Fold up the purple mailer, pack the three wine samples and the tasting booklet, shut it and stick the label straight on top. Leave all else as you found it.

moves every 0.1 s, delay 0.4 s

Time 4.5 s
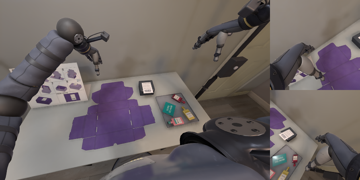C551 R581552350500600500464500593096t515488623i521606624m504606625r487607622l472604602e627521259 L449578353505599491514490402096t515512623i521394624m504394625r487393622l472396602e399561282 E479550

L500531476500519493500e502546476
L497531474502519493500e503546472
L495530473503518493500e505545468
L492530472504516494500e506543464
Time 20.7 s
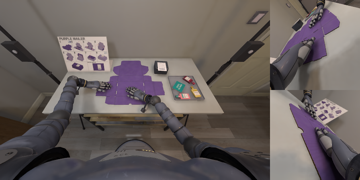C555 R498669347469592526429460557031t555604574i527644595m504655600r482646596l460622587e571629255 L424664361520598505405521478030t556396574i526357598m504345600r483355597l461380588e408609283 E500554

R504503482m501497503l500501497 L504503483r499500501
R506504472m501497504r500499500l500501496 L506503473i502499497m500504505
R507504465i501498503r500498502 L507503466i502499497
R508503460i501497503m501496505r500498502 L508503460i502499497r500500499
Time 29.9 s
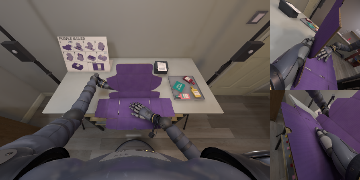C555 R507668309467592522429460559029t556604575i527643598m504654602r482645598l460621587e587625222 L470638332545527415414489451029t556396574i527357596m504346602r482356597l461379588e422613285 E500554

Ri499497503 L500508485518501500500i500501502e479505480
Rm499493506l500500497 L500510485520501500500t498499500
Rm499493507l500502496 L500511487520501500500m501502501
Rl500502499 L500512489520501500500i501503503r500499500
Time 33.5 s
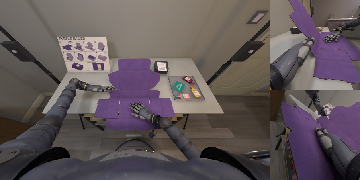C555 R507668309467592522429460559030t556604575i527644596m504654601r482645597l460623585e587625222 L437649337549577458415530456029t556396574i527356597m505347602r482355598l460379588e401609275 E500554

Ri499499501 L495499459513500503500
Ri499499502m499489511 L498499456513500503500t501500500
Ri499500501m499490510 L499499456513501503500
Ri500499502m499489511 L498499456513501503500
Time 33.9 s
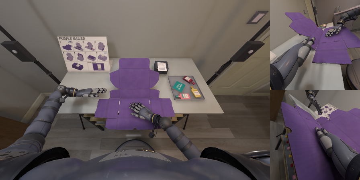C555 R507668309467592522429460559030t556604575i527643596m504653602r482645597l460623585e587625222 L426649329548586482418536455030t556396575i527356597m505347602r482355598l460379588e390610256 E500554

Ri500499501r500489511 L498499456513501503500l500501500
Ri500500499 L499500457513501503500t498499500
Ri500500499 L499500471508501502500t499500500
Ri500499501 L500501489t501500500l499496495
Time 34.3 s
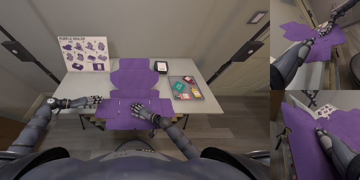C555 R507668309467592522429461559030t556604575i527644597m504653601r482645597l460623585e587625222 L424649311543590501416540463030t557397575i527356597m505347602r482355598l460379588e385608231 E500554

Rm499488512 L500501500t501500500
Rr501489511 Lt499500500
Ri500500501m499489512 Lt499499500
L500501501500500500500t499500500
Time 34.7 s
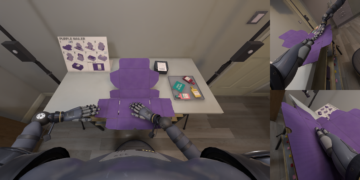C555 R507668309467592522429461559030t556604575i527644596m504653601r482645597l461623585e587625223 L423648297540591515414542470029t556396575i527356597m505347602r482355598l461382591e387604210 E500554

R502507498 L505503495500500499500t501500500
R502494498i500498502m499490510 L518509478501500497500t500500499
R504486500496497495500i500499500m499490510 L529514464501500496500t499500500
R509486505499492495500i500500499m499493506 L534516457502500496500t499500500
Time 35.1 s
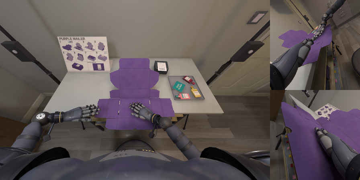C555 R507668309467592522429460559030t556604575i527644597m504654602r482645598l461623585e587625222 L423648296540591514414542470029t556396574i527356597m505347602r482355598l460379588e387604209 E500554

R514491511502487495500r501495504 L535516457502501495500
R516495515504484495500i500501499m501506494r500506495e528489537 L535516458501501495500
R517498516504482494500m501508492r500510490e526487537 L534517460501500496500
R516498516505482495500m501508492r500508492 L534520463501499496500
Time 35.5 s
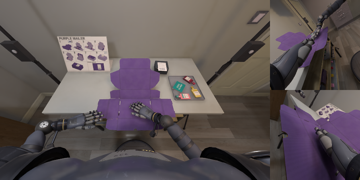C555 R508664309470593519426464557025t556604575i527642598m504645611r483636607l461623585e588625222 L432652285544589515416546471029t555396574i527356597m505347602r482355598l460379588e393605200 E500554

R516497516506482495500m500505495r500505494 L535523469502497495500
R514496517506482495500 L538529478502495495500
R513496518505482495500 L541534486501494496500
R512497518505483495500 L541537491501493496500e530511498
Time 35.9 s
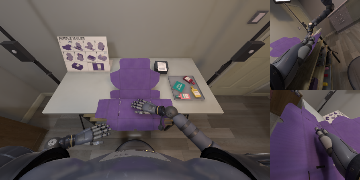C555 R515662315473595518412468535028t556604575i527643597m504650606r483641601l461623585e598621237 L447659268549585517419552472030t555396574i527356597m505347602r482355598l460379588e406603185 E500554

R510500516504485496500m500500499 L541535495501493496500e516510504
R506508510503490497500 L539530502501493497500e509511509
R503515504502495499500m501500500 L537522513501495498500e503515515
R501521500501498500500 L534511529e501520523
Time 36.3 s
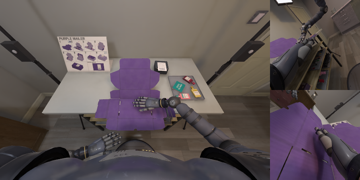C555 R521660322475595519404473507030t556604574i527643597m504654602r483645597l461623585e604615251 L464672259553581524425558467030t555396574i527356597m505347602r482355598l460379588e421605178 E500554

R501520500m500500501 L532502541500499500500e503523528
R500514499m500499500 L532498546e502524533
R501510499500500497500m500499501 L528496540e495520532
Ri502497504m501498502 L518492524e493510519
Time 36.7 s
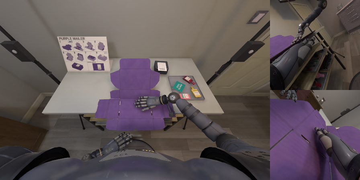C555 R524664326475595520403476493030t556604574i527644596m505654601r483645597l461623585e603614257 L481684263554579529431562462030t555396574i527356597m505347602r482355598l460379588e426610182 E500554

Rt502498503i502496505m501497503 L508488504
Rt502498504 L499483487500500501500
Ri502495506m501498502 L495481478
Rt502497504i502494507m501497503 L495479477l500501500
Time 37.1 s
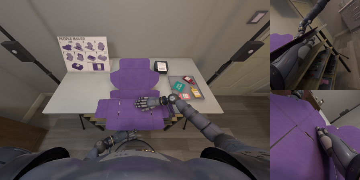C555 R523666326472594519404473493030t555606571i526647592m504656599r483645597l461623585e602616257 L494683280554579530431561462030t555396574i527356597m505347602r482355598l460379588e426620195 E500554

R501509499t502497504m501498501 L498477482499500501500
Rt502496505i502494507m501496503 L503473491
Ri502494507m501497501 L509471501502500502500r501498498l499496495
Rt502496505i503493508m501497501 L514473510505500502500r501497497
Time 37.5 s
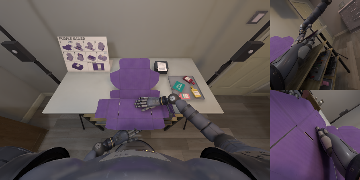C555 R523666326471594519404472493030t555606572i526646593m504655600r483645597l461623585e602616257 L494676275553580529430560461029t555396574i527356597m505347603r482356599l460379588e422617192 E500554

Rt502496505i503493508m501499499 L515478519507500503500l499495494
Rt502496506i503492509m501498500 L513483527508500504500r500497496l499494492
R501509499499500494500t502496506i503492509 L508489533508499505500r500498497l498494492
R502508497494500492500i503492509 L502496535508499506500l497494491
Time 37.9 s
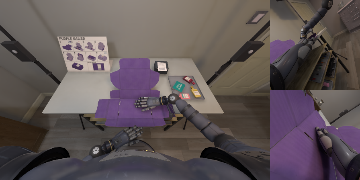C555 R523666326471594519404472493030t555605573i526646594m504655601r483645597l461623585e602616257 L496665272550581530429558461030t555396574i527356597m505347603r483359602l461382591e418611187 E500554

R502506496490500491500t503496504i503492509m500499501 L497503535506499507500r499500500l496494492e513515518
R502504496487500490500t504496503i504491509 L493508534503498508500l495495492e515514517
R502502495486499490500m500498503 L490510530500498507500l495497493e512513517
R502503496490499491500t500502498i504491509 L485511526498498506500l494498494e507511516
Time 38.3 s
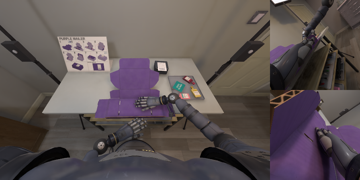C555 R523666327472595516404473495030t555604575i526645595m505653600r483645597l461623585e602616258 L500659283545580539425558467030t555396574i527356597m505347602r483355597l463380590e421616191 E500554

R502505497494499493500t498503496i504491509m501498504r500499502 L478508515495498504500e498504509
R501506497m501497505 L470497492492498500500r499501501l496503501e483490492
Rt499502498r500497503 L466488471490498498500l498501501e476478474
Rr500497504 L469486459488495500500l499501502e484471462
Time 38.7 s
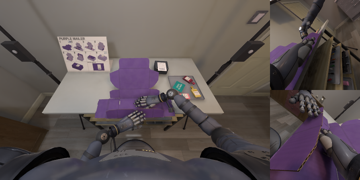C555 R524664325479598498402479499034t558600578i526644596m504655598r482646596l461623585e600614264 L497661295536583543420551469030t555396574i527356597m505347602r483355597l462375582e425621198 E500554

R501509497500499497500m500496505r499497504 L473488460487493502500e493469460
R500514497500499502500i501493508m500496506 L473491468488493503500l500501502e494471467
R498518497501499507500r500496505 L470494476490494503500l501501502e490473476
R497519497502499508500m500495506r500494506 L467496481491495502500l501501502e486475482
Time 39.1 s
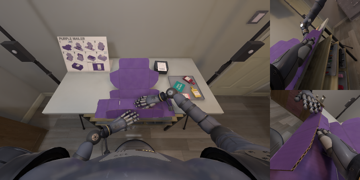C555 R524664324480598495402480500030t556604574i528643597m505655598r483646596l461623585e600614265 L485659289535587535421547462030t555396574i527356597m505347602r482355597l458375580e420618195 E500554

R497520497502500508500i501491509m501494508 L467495483492496502500l501501502e485475485
R497521496501500508500r500495504 L467494484493496502500e492476484
R498519497501500506500m501494507r500497502 L473495487494496502500e497481486
R500515497501499501500i501492508m501494507r500497503 L486498493l501500501
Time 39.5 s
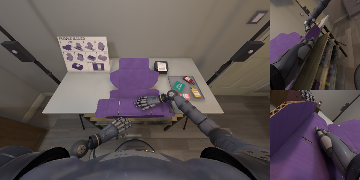C555 R522667324469595497405468500030t556604574i528644597m504655600r482646596l461623585e599615263 L473655275529593525424538448030t555396574i527356597m505347602r482355598l459376583e415605181 E500554

R501513497r500498502
Ri501493506m501497504
Rt500499501i501493506m501496504
Rm501495505r501499502 L500500501
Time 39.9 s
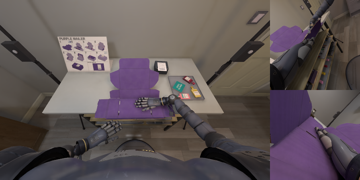C555 R520670324453588500412453499028t556604574i527643598m504653603r482644598l461623585e595619259 L460652269526595518426531440030t555396574i527356597m505347602r482355598l459377584e412595175 E500554

Ri500493507m501496504 L500500501499500500500
Ri500494506 L497499500494498499500
Rt501499501m501497503 L493498498487496498500
Rt500499501 L491497497483495497500
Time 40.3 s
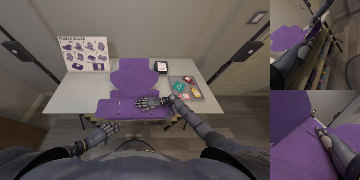C555 R520670324453588500412453499028t555604574i527642597m504653603r482644598l461623585e595619259 L460652269525595517426531440030t555396574i527356597m505347602r482355598l460377585e411595174 E500554

Rm501497502 L490498498481495497500
Rt502499501i499495506m501497502 L490499499480495497500l497504504
Rt503499501i500495506m501497502 L490499499480495497500l497505506
Ri501494506m503498500 L490497500479494498500
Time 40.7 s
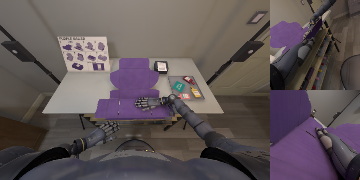C555 R520670325453588500412453499028t554604574i527642598m504653603r482644598l461623585e594619260 L458651268527596507429525435030t555396574i527356597m505347602r482355598l462374582e410595175 E500554

Ri503495505m504499499 L490495501478494500500l495505505e488512519
Rt501499501m504499498 L491494502478494501500l493504504
Ri504495506m503498500 L492491502479494501500l498500500
Rt501499501 L492490502480494501500l500498499
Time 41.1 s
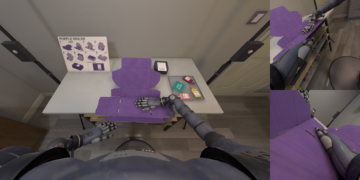C555 R520670325453588500412453500029t556604574i524643598m501653603r482644598l461623585e595619260 L455649265532594486434511426030t555396574i527356597m505347602r482355598l465375583e406597180 E500554

R501513498500499497500i504494506m501499501 L492491502480494501500
Ri504494506m500499501 L493491503481494502500
Ri504494506m499499502 L494491505482493502500l500500499
Rt500499502i504494506 L494491506482493502500l500499499
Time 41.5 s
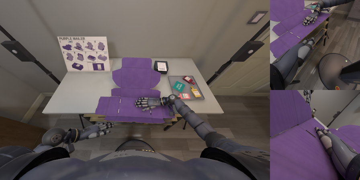C555 R521670324454589500411454499029t556604574i525644597m506653600r482645597l461623585e595619259 L451646264534586461441487420030t555396574i527356597m505347602r482356598l459378586e401601188 E500554

L494491506482492503500l500500499
Ri504494506m499498503 L494491508482492503500
Rt501498502i504494506m499498503 L494491510483493502500
Rm499498504 L495494518489495501500e495508528
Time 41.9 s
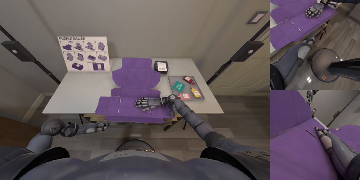C555 R521670324454589500411454500029t556604574i526644597m506653600r483645597l461623585e595619259 L448641265537573443450464422030t555396574i527356597m505347602r482356598l460377586e394604198 E500554

Rt500499502i504494506m498498503 L497498528495498501500e498511532
Rm498497503 L500500535
Ri503495505m498498502 L503500538
Rm499498503 L510499535
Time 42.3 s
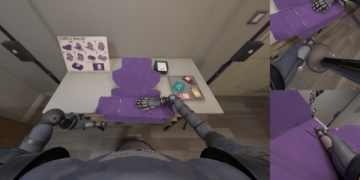C555 R521670324454589500411454500029t556604574i527643597m506653601r483645597l461623585e595619259 L446637267541559430459443429030t555396574i527356597m505347602r482356598l460377585e389605208 E500554

R501513498t501498502m499497504 L518498531500499500500
Rm499498503 L526495523
L531492516
Rt501499501 L533491504i502499498e504503520
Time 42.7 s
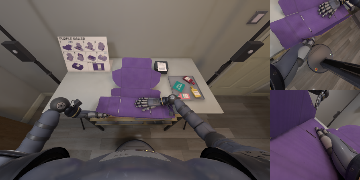C555 R521670324454589500411454500029t556604574i527643597m504653601r482645597l461623585e595619259 L446636281541557429460441430029t555396574i527357597m505347602r482356598l460377585e388610224 E500554

Rt500499501i502495505 L533492494e502501512
Ri501495505 L531496487e507505503
Rm500498502 L530501485e513509497
Rt502499502i501495506 L526507484i502500501
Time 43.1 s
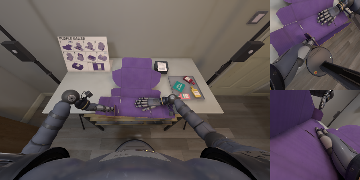C555 R521670324454589499411454499030t555604574i528643597m504654602r483645597l461623585e595619259 L457634289542557429461441429029t555396574i525357598m505347602r482356598l460377585e392615237 E500554

Rt503498502i500495506m500498503 L523512484
Rt502499502m500497503r499498503 L515510488i500501501
Rm499498503 L506504497
Rm499496504r499498502 L499498517500500501500i499500500
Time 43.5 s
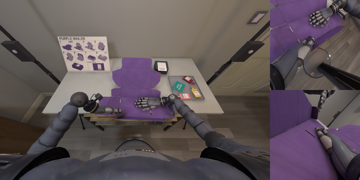C555 R521670324454589499411454499029t554604574i528643597m504654601r483645597l461623585e595619259 L470633284542557429461441429030t555396574i527356596m504346601r482356598l460377585e395617239 E500554

Rt502498502i500495505m499498502r499495505 L495494538502499502500
Rt501499502i499495505r500493506 L488492547503498502500
Rm499498502r499498501 L480493544502498502500
Rm500498502r499499500 L467494533501499503500
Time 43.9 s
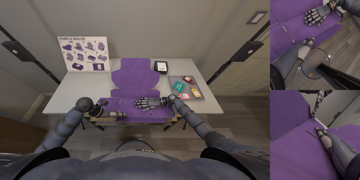C555 R521670324454589499411454499030t556604574i528643597m504654601r483645597l461623585e595619260 L475636281542558430461442429029t555396574i527357597m505346602r482354596l460377585e398619237 E500554

Rm500498502r499499499 L454496524500500503500e483486506
Rt501499501i499496504r499499500 L448497519499500502500e475480500
Ri498496504r498498499 L447498517498501502500e469473502
L453498523497501502500e477476511
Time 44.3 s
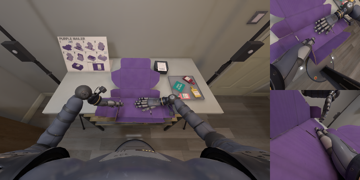C555 R520670324453588500412453498029t555604575i528643598m504653602r483644599l461623585e595619259 L468632298542562433465443426030t555396574i527356597m505347602r482355598l460377585e398618249 E500554

Rr498499498 L463499532496500501500e488482522
Ri498496505r499498499 L477500543494500500500e499485537
Rr500500499 L487501552493500499500e509486549
Rr500499501 L496503552492500498500e516486551
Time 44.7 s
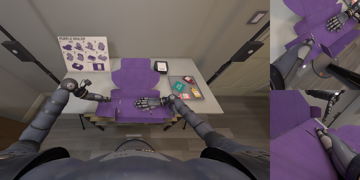C555 R520670324454589499411454498029t555604574i528643597m504653602r482645598l461623585e595619260 L446631306539562432466441427030t555396574i527356597m505347602r482355598l460377585e388609251 E500554

L502505546492500498500e521490546
Rr501500502 L512506530493501497500
Rr501500502 L522508513494501495500
Ri497496505m500497504r501500502 L519507503496500496500
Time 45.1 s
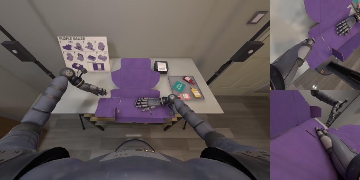C555 R521670324454589499411454498030t555604574i527644597m504654601r481644595l461623585e595619260 L437630324540555426465435433030t555396574i527356597m505347602r482355598l460377585e387602265 E500554

Rr501499502 L508504501498500499500
Ri497495505r501499503
Ri497493507r501498503
Ri498494506m500497503r501498502
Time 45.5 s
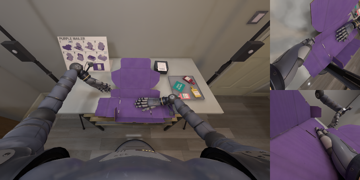C555 R520670324454589499411454498030t555604574i527644597m504654601r482645596l461623585e595619260 L443632334542544421460430440030t555396574i527356597m505347602r482355598l460377585e396600281 E500554

Rt502498502i498496504
Ri498496504 L500501502
Rm500497504 L500502503
Rr500498503
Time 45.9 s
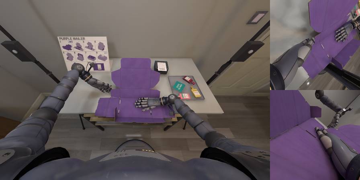C555 R521670324454589499411454498029t555604574i527643597m504654602r482645597l461623585e595619260 L444633334541544420460430441030t555396574i527356597m505347602r482355598l460377585e397601281 E500554

Rt501498502m500496504
hold
hold
Rt501499502 L500501486500502500500e487497489
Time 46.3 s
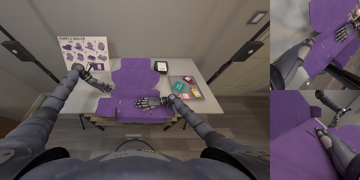C555 R520670324454589499411454498030t556604574i527644596m504654601r483645597l461623585e595619260 L444633335542544420460430441030t555396574i527356597m505347602r482355598l460377585e397601281 E500554

L501501471500503500500e478497478
Rr500498502 L503502463502502500500
Rt501498502i498496505 L506503462505500500500
Rm501496504 L514505464508498500500
